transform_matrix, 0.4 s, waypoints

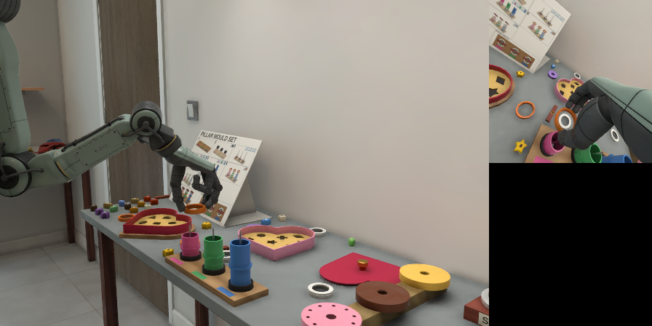R 422 -299 952, 1 1 -100, 93 -38 1, 51, tips 19 21 149, 31 90 150, 8 90 149, -14 51 67. Base. Camera -401 -1114 1262, 77 61 -17, 62 -79 -1
matrix: 0.379 0.925 0.011 0.422 0.925 -0.380 0.005 -0.299 0.009 0.008 -1.000 0.952; gripper: 0.051; thumb: 0.019 0.021 0.149; index: 0.031 0.090 0.150; middle: 0.008 0.090 0.149; ring: -0.014 0.051 0.067
base: 0.000 0.000 0.000

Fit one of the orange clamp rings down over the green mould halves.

matrix: 0.382 0.924 0.004 0.374 0.924 -0.382 0.000 -0.397 0.001 0.004 -1.000 0.965; gripper: 0.036; thumb: 0.020 0.031 0.147; index: 0.030 0.085 0.149; middle: 0.008 0.085 0.148
